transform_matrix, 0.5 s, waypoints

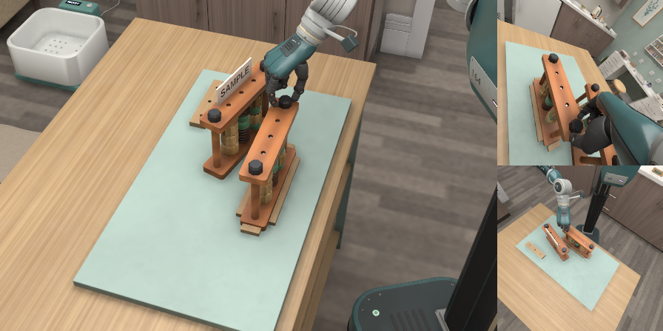R 395 -228 192, -1 0 -100, 97 22 0, 18, tips 16 24 125, 15 70 125, 6 45 70, -10 42 62, -21 40 56. Base. Camera 671 771 1064, -13 -68 -72, -98 20 0
matrix: -0.224 0.975 -0.005 0.395 0.975 0.224 0.000 -0.228 0.001 -0.005 -1.000 0.192; gripper: 0.018; thumb: 0.016 0.024 0.125; index: 0.015 0.070 0.125; middle: 0.006 0.045 0.070; ring: -0.010 0.042 0.062; little: -0.021 0.040 0.056
base: 0.000 0.000 0.000

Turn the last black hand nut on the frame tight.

matrix: -0.223 0.975 -0.005 0.396 0.975 0.223 0.000 -0.228 0.001 -0.005 -1.000 0.192; gripper: 0.001; thumb: 0.001 0.037 0.125; index: 0.029 0.057 0.124; middle: 0.006 0.045 0.069; ring: -0.010 0.041 0.062
